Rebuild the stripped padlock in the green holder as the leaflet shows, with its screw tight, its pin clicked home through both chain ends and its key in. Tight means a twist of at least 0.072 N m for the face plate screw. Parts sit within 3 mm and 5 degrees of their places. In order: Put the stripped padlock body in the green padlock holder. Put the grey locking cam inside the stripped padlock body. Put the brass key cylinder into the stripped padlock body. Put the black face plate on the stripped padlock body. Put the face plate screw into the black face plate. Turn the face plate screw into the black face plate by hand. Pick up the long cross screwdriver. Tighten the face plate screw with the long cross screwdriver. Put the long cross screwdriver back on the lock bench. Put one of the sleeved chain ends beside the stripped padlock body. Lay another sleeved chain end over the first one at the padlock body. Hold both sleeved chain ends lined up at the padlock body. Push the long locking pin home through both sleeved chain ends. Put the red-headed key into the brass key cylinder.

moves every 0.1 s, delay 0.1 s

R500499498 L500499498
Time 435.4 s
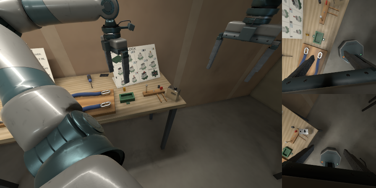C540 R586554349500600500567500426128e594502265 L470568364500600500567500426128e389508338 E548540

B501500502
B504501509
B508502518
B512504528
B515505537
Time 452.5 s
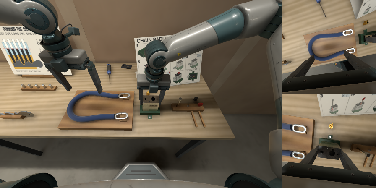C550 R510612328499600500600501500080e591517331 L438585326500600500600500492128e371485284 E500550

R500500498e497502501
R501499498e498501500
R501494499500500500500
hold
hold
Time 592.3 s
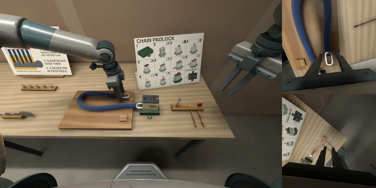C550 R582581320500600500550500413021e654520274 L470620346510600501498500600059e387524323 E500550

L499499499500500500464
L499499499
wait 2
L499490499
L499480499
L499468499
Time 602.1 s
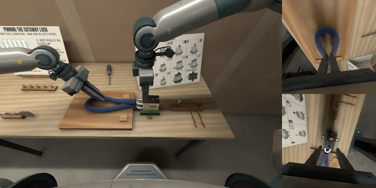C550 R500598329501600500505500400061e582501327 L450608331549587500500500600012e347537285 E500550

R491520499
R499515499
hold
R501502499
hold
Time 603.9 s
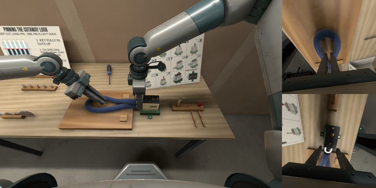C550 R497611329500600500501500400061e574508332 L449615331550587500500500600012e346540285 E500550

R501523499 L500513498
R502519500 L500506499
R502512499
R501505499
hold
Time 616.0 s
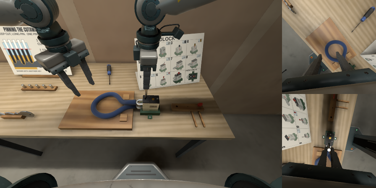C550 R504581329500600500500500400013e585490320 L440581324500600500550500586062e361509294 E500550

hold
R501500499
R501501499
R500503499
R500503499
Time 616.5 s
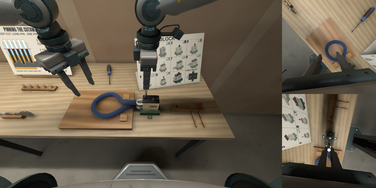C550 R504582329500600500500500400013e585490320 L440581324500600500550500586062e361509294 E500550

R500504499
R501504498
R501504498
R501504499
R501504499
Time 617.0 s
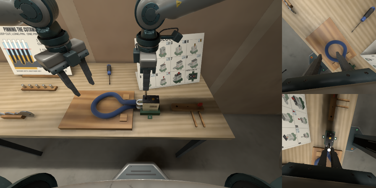C550 R503583328500600500500500400013e584491321 L440581324500600500550500586062e361509294 E500550

R501505499
R501504499
hold
hold
hold
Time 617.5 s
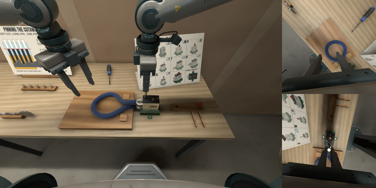C550 R503586329500600500500500400013e584492321 L440581324500600500550500586062e361509294 E500550

hold
hold
R502499499
hold
R502499498
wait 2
R501499499
hold
R501502499
R501508499
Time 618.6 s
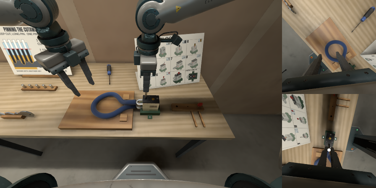C550 R504586328500600500500500400013e585492321 L440581324500600500550500586062e361509294 E500550

R501513499
R501516499
R501517499
R501517498
R501517498e496507506
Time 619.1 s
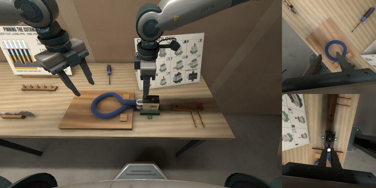C550 R504591329500600500500500400013e584495323 L440581324500600500550500586062e361509294 E500550

R501518498
R501519499
R501522499
R502520499
R502517498
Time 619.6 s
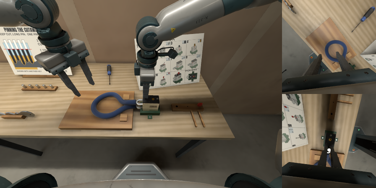C550 R503598329500600500500500400013e582499326 L440581324500600500550500586062e361510294 E500550

R502513498
R502511498
R502511498
R502511498
R502509498
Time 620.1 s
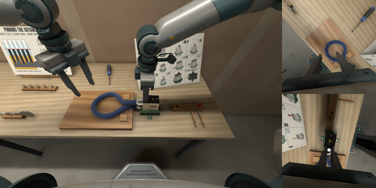C550 R504602329500600501500501400013e582500327 L440581324500600500550500586062e361509294 E500550

hold
hold
hold
R502502498
R502500498499500500516
hold
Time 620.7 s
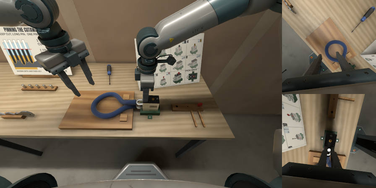C550 R504603329500600501500501400018e581501327 L440581324500600500550500586062e361509294 E500550

R501498499
hold
hold
hold
hold
R501491499
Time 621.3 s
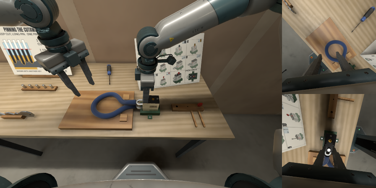C550 R504603328500600500500500400029e582501327 L440581324500600500550500586062e361509294 E500550

R503482499
R512473499e514487488
R524473499e526487484
R542482500500499500500
R556494501500499500494
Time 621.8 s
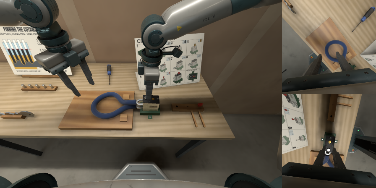C550 R510594329500600500500500400029e590496322 L440581324500600500550500586062e361509294 E500550

R566503501
R568506501e563514475
R568507500e561515471
R567506500
R567507500500499499500
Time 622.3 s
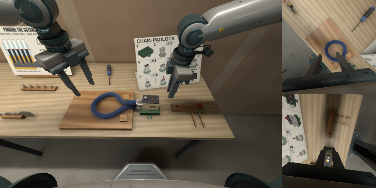C550 R535596330499600500501500400023e612501314 L440581324500600500550500586062e361509294 E500550

R568506501e556523463
R568507501e553524460
R567507501e549524458
R564508501e543526459
R558511501e537526463
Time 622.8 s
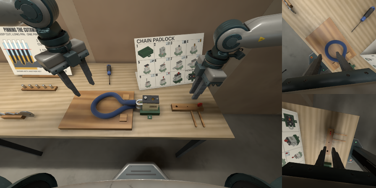C550 R563599331499600500502500400023e637511297 L440581324500600500550500586062e360509294 E500550

R542518501
R526526500e515526490
R511529500e507526502
R504527500e503522506
R500517499
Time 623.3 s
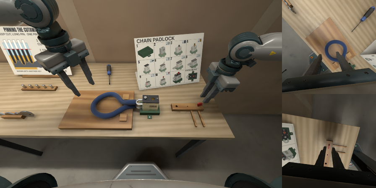C550 R578608331499600500502500400023e648522287 L440581324500600500550500586062e360509294 E500550

hold
hold
hold
hold
hold
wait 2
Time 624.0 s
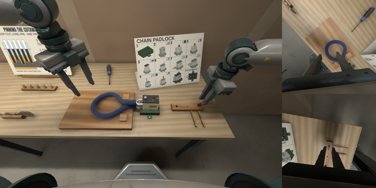C550 R578612331500600500502500400023e648525288 L440581324500600500550500586062e361509294 E500550

R499499500
hold
hold
R499499499
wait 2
R500507498500499500500
R500515498
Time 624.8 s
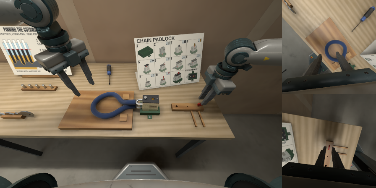C550 R577612332500600500502500400023e648525289 L440581324500600500550500586062e361509294 E500550

R500522498500498500500
R500521499
R500515499
hold
hold
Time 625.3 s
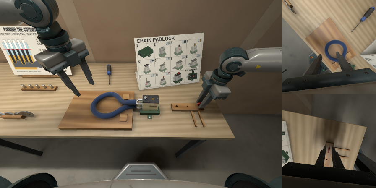C550 R577619331500600500504500400023e648528290 L440581324500600500550500586062e361509294 E500550

R500499499501500499476
hold
hold
R499499499500500500500
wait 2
R500499499
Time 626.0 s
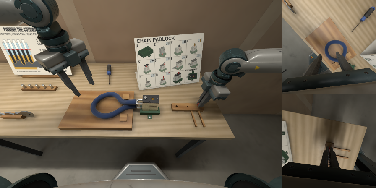C550 R577620331501600500504500400004e648529291 L440581324500600500550500586062e361509294 E500550

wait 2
R500492499
R500485499
R500479499
R498476499
R491473499e494483503
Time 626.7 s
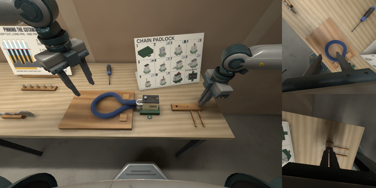C550 R577615331500600501504500400004e648527289 L440581324500600500550500586062e361509294 E500550

R481470499
R465472498
R451476497500501500500
R441480497e458473541
R437481497500502501500e453471541
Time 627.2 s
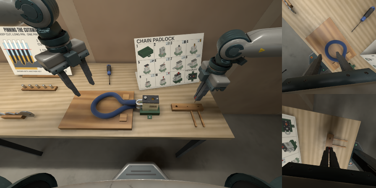C550 R565604331501600501503501400004e642519295 L440581324500600500550500586062e360509294 E500550

R437482497e450472539
R437482496500502501500e448475537
R437482497e447476534
R437482497500501501500e445479531
R438481497500501501500e444480527
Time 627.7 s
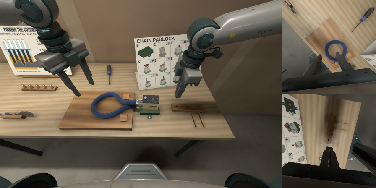C550 R539597330501600501501501400004e620507311 L440581324500600500550500586062e361509294 E500550

R439482496500502501500e444482524
R445485497e449485520
R454489497500501501500e457490516
R470500498e471498512
R485508499
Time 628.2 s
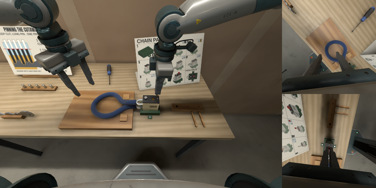C550 R515591329501600500499500400004e598499321 L440581324500600500550500586062e361509294 E500550

R495510499
hold
hold
hold
hold
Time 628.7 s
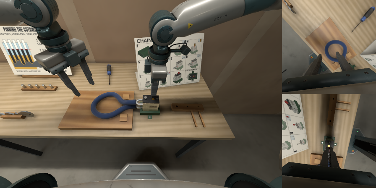C550 R512593328500600500499500400004e593499323 L440581324500600500550500586062e361509294 E500550

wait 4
R502499499
R503499499
hold
hold
hold
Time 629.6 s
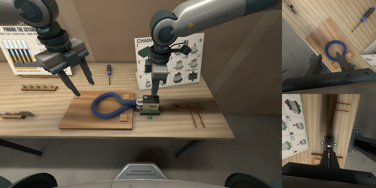C550 R513593328500600500499500400004e594500323 L440581324500600500550500586062e361509294 E500550

hold
R500500499
R501502499500501500500
R501503498
R501504498
R501504499
R501504499
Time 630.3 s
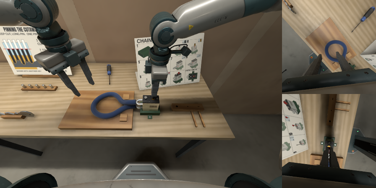C550 R513594328500600500498500400004e594500323 L440581324500600500550500586062e361509294 E500550

R501504499
R501504499
R500503499
R500503499
hold
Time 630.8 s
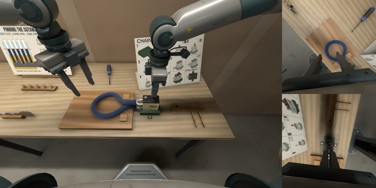C550 R513596328500600500498500400004e593501324 L440581324500600500550500586062e361509294 E500550

R501501499
hold
hold
R501504499
R501507499
R501510499
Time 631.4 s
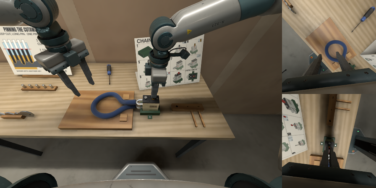C550 R513597328500600500498500400004e593502324 L440581324500600500550500586062e361509294 E500550

R501510499
R500509499
R501510499
hold
R501504499
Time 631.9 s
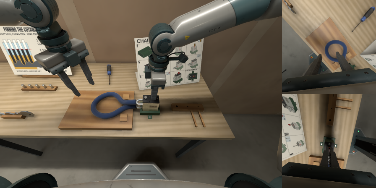C550 R513601328500600500498500400004e593504326 L440581324500600500550500586062e361509294 E500550

hold
hold
R501501499
R501500499500500500519
hold
R501499499
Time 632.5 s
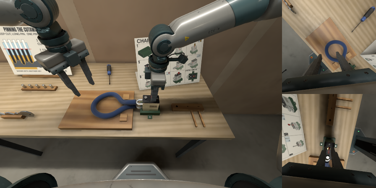C550 R513601328500600500498500400024e593504326 L440581324500600500550500586062e361509294 E500550

hold
hold
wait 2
R501495500
R501490499
R500483499e502491495
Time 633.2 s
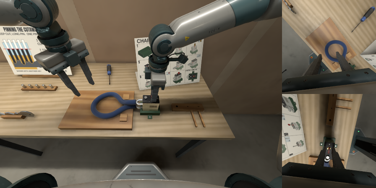C550 R513601328500600500498500400023e593504325 L440581324500600500550500586062e361509294 E500550

R503479498e505490493
R517479497500496500500e520491487
R535482494500492500500e538497481
R552485492500488500500e554504475
R562486491500487500500e563509469
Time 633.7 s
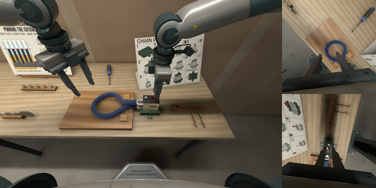C550 R518593328500600500502500400023e599500321 L440581324500600500550500586062e361509294 E500550

R566487490500486500500e566513464
R567488490499485500500e565515459
R567487490499485499500
R567487490499485499500
R567487489500485499500
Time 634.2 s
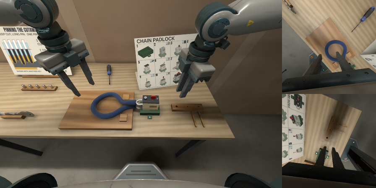C550 R544588325499600500522501403023e626505305 L440581324500600500550500586062e361509294 E500550

R567487490500485499500e552525447
R567487490500485499500e546526447
R563488491500486499500e539526450
R552490492500489499500e530523459
R539493494499492499500
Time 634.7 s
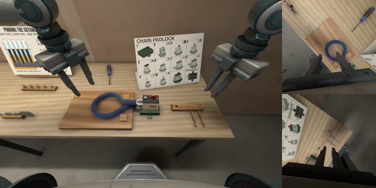C550 R572583321499600500543501410023e649517283 L440581324500600500550500586062e360509294 E500550

R523495496499495499500
hold
hold
hold
hold
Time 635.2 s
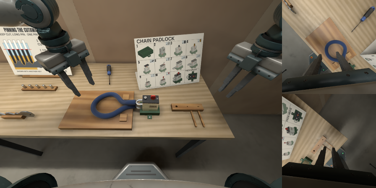C550 R583581320499600499550500413023e654522274 L440581324500600500550500586062e360510294 E500550

hold
hold
R499499499
hold
hold
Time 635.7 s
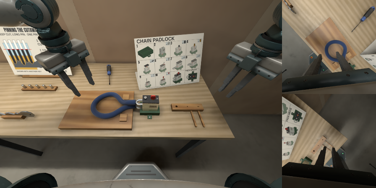C550 R583581320499600499550500413023e654522275 L440581324500600500550500586062e360510294 E500550

R499499499
hold
hold
hold
hold
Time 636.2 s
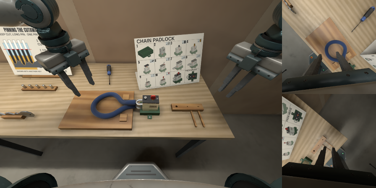C550 R582581320499600499550500413023e654521275 L440581324500600500550500586062e361510294 E500550

done
